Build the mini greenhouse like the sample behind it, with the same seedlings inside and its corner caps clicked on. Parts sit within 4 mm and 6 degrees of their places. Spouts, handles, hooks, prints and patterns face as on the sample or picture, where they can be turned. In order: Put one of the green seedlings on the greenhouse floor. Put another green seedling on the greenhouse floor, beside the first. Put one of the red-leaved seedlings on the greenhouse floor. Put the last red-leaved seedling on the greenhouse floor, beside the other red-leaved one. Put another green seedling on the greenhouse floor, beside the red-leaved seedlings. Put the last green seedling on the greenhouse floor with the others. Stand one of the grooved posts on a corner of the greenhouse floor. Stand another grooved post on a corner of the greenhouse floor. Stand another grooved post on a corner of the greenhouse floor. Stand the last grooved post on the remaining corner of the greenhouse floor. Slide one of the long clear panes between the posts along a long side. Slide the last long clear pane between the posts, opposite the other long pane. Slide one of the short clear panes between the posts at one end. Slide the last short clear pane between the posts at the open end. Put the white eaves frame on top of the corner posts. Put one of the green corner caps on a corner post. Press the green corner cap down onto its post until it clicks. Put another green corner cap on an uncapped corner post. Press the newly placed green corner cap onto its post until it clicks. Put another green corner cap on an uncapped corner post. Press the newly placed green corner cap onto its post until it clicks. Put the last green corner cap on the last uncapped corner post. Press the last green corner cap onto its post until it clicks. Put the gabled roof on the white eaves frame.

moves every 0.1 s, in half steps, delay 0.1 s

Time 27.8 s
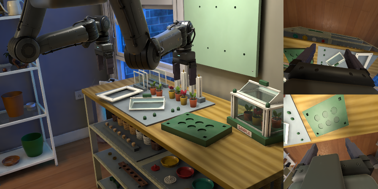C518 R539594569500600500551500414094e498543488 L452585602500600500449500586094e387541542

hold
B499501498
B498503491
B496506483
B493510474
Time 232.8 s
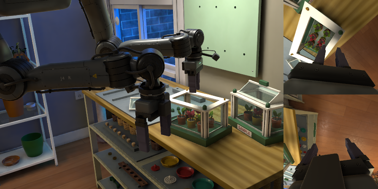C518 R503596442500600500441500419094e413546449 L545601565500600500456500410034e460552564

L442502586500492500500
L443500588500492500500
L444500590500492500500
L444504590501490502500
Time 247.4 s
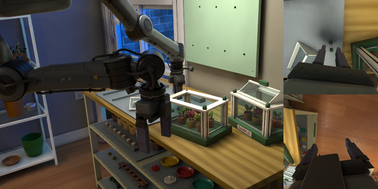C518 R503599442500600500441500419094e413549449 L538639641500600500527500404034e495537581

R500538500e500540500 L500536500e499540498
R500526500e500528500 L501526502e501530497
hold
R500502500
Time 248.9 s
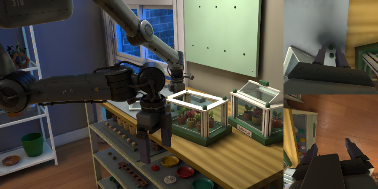C518 R503605442500600500441500419094e413555449 L539650642500600500527500404034e496538589

L497520499500500500500e492484533
Le495494513
hold
L502500499499500498466
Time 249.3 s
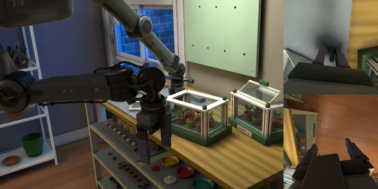C518 R503605442500600500441500419094e413555449 L538654642500600500527500404034e495536594

hold
L500500500
hold
hold
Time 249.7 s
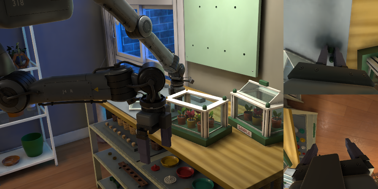C518 R503605442500600500441500419094e413555449 L538654641500600500527500404017e494536594

hold
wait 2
L504484503502500499500e498530459
L501466502
L495460494499500503500
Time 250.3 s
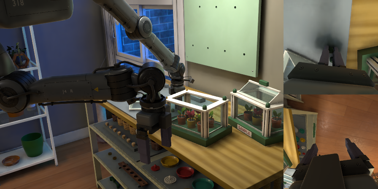C518 R503605443500600500441500419094e413555449 L539651642501600500527500404017e493542586

L495438498
L499412503e473538449
L501402497e467532465
L498400496e468522484
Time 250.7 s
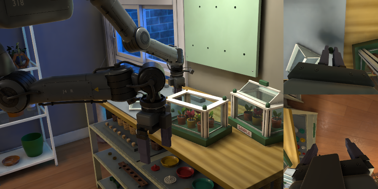C518 R503605442500600500441500419094e413555449 L538635642500600500527500404017e488549575

L497400495e463518498
L495404485
L487416464498504501500
L480428441498510501500
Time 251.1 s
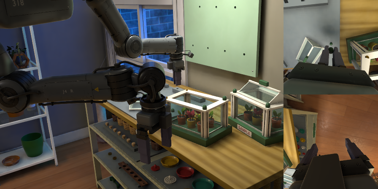C518 R503605442500600500441500419094e413555449 L538613639500600501527501404017e478554575

L473448422498512501500
L468468411498512501500
L465482406498512501500
L464490404498514501500
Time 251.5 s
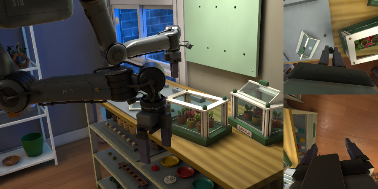C518 R503605442500600500441500419094e413555449 L532603622501600501518501402017e460558574

L467498405498514501500
L467506405498512501500e437506475
L468512407499512503500e439504472
L468520411499512503500e447502473
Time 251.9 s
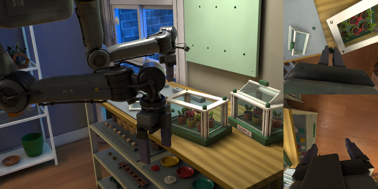C518 R503605442500600500441500419094e413555449 L525603601501600500508500400017e445560569

L477528435500510500500e464502473
L487532464499506498500
L495522485
hold
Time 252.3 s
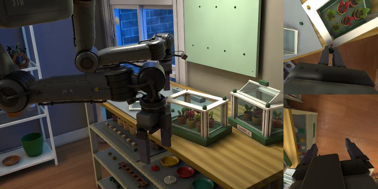C518 R503605442500600500441500419094e413555449 L520609588500600500501500400017e440560563

hold
hold
hold
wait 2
L500516500
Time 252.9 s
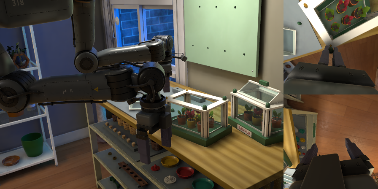C518 R503605442500600500441500419094e413555449 L520609589500600500501500400017e440560563

L500530500
L499530498
L498522501
L498518501
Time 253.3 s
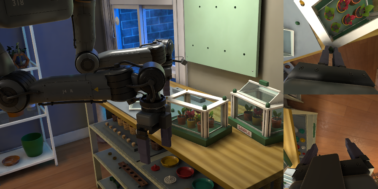C518 R503605442500600500441500419094e413555449 L520614588500600500501500400017e442561557

L497518499
hold
L499506498
hold
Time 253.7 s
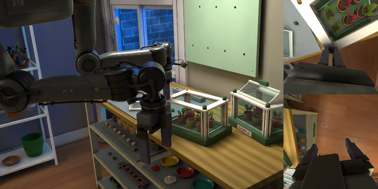C518 R503605442500600500441500419094e413555449 L520617589501600500501500400017e442561556

hold
L497504499
L500500500500500500510
L500500500500500500507
hold
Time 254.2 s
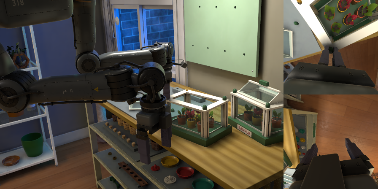C518 R503605442500600500441500419094e413555449 L520616589501600500502500400017e442561556

hold
hold
hold
hold
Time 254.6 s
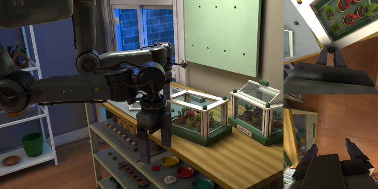C518 R503605442500600500441500419094e413555449 L520617589501600500502500400024e442561556

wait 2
L500490500
L500478500
L501476502
L500482500
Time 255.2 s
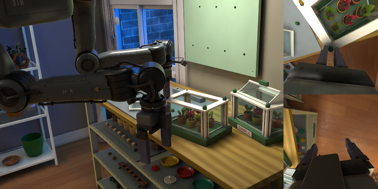C518 R503605442500600500441500419094e413555449 L520613589501600500502500400024e441561559

L501490497
hold
hold
L498500501500500500476
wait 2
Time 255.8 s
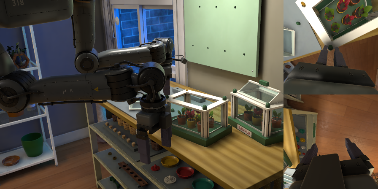C518 R503605442500600500441500419094e413555449 L520612588501600500501500400024e440561561

hold
hold
hold
hold
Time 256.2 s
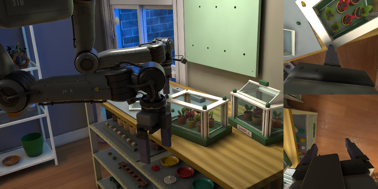C518 R503605442500600500441500419094e413555449 L520612588501600500501500400000e440561561

hold
L500508500
L498516501
L495518498
L492524497
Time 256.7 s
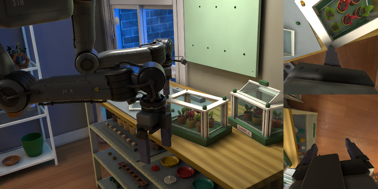C518 R503605442500600500441500419094e413554449 L521613589501600500502500400000e441561559

L488532497499500503500
L484538494
L484540494
hold
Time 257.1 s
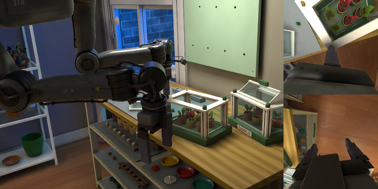C518 R504605443500600500441500419094e413554449 L520613589502600500501500400000e440561558

hold
L489530496
L492520497
L496510497
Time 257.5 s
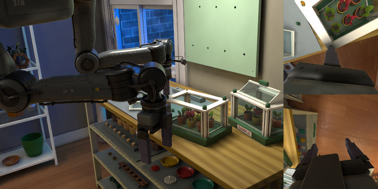C518 R503605442500600500441500419094e413555449 L520613589501600500501500400000e441561559

L499502498501500502534
L502490499
L503480501
L501484502
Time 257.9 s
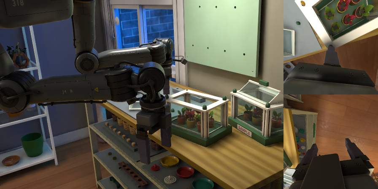C518 R503605442500600500441500419094e413555449 L521611589500600500501500400000e440561562

hold
hold
hold
hold
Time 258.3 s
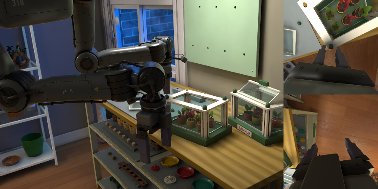C518 R503605442500600500441500419094e413555449 L520610589500600500501500400034e440560563

L500500500
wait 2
L502476508
L506454522
L511454550
L516466574
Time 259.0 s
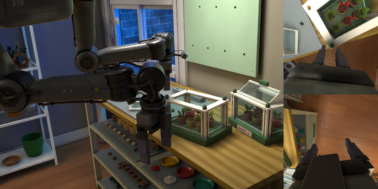C518 R503605442500600500441500419094e413555449 L521604592500600500501500400034e442559569

L519480589
L521492597
L521504599
L521514599
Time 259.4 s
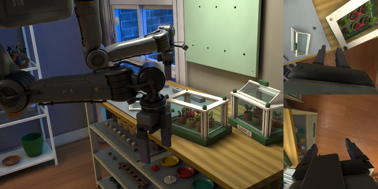C518 R503605442500600500441500419094e413555449 L526600613500600500501500400034e454559573

L519528593
L518544587
L515566566
L509584547
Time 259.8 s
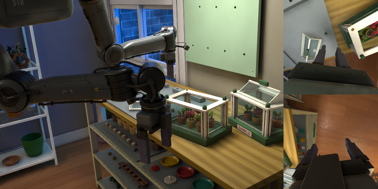C518 R503605442500600500441500419094e413555449 L530608633500600499502499400034e470557573

L504596522
L502602508
L500602500
L499598498e530490499
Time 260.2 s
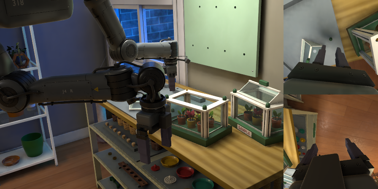C518 R503605442500600500441500419094e413555449 L530629637500600499501499400034e481554569

L500578500e520490508
L500556500e514492511
L500530500
hold
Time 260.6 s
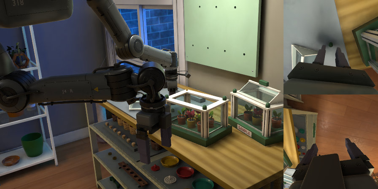C518 R503605442500600500441500419094e413555449 L531644637500600500501500400034e485552571

hold
hold
hold
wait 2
L501520502
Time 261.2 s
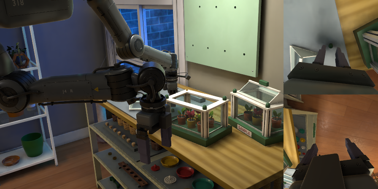C518 R503605442500600500441500419094e413555449 L530645637500600500501500400034e484552571

L499540503
L501540502
L500532500
L502516499
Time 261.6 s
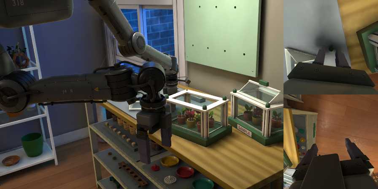C518 R503605442500600500441500419094e413555449 L530652637500600500501500400034e487549576

L500504500
hold
L499500498500500500466
hold
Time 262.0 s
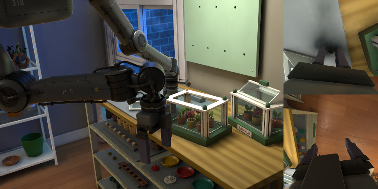C518 R503605442500600500441500419094e413555449 L530654637500600500501500400034e487549576

L500500500
hold
hold
hold
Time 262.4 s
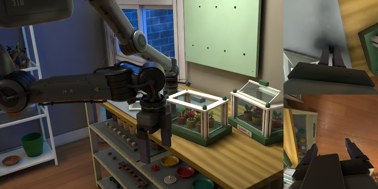C518 R503605442500600500441500419094e413555449 L530654637500600500501500400016e487549576

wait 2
L498474501
L498444501
L500422500
L502406499
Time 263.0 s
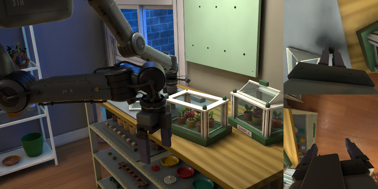C518 R503605442500600500441500419094e413555449 L530645637500600500501500400016e484553570

L502398499
L502396499
L501398497
L505400491
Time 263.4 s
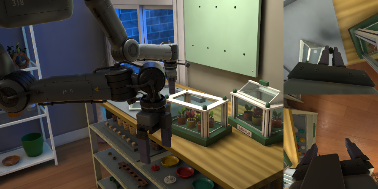C518 R503605442500600500441500419094e413555449 L530623637500600501501501400016e476556570

L516408474
L527422456e467502527
L540448436
L546474422
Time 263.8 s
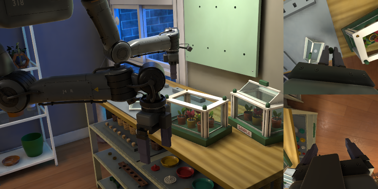C518 R503605442500600500441500419094e413555449 L535604630500600501501501400016e469556576

L552498419
L546516426
L531530449
L515536472
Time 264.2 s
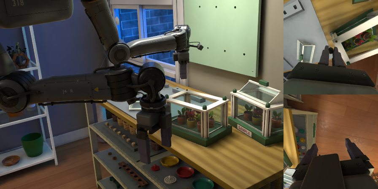C518 R503605442500600500441500419094e413555449 L545605613500600500501500400016e472557572

L505524488
L501508497
hold
L501500502
